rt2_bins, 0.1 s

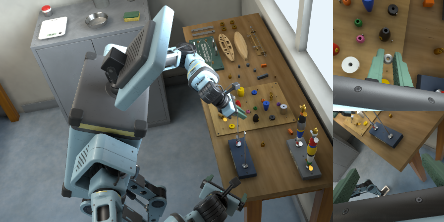R 418 -276 1071, 27 75 -60, 83 -50 -26, 110. L 523 177 931, 62 8 -78, 11 -99 -1, 17. Base. Camera 392 -972 2126, -12 71 -70, 99 1 -15

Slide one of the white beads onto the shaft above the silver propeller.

0 128 128 128 128 128 128 0 126 120 144 128 128 122 224 128 128 128
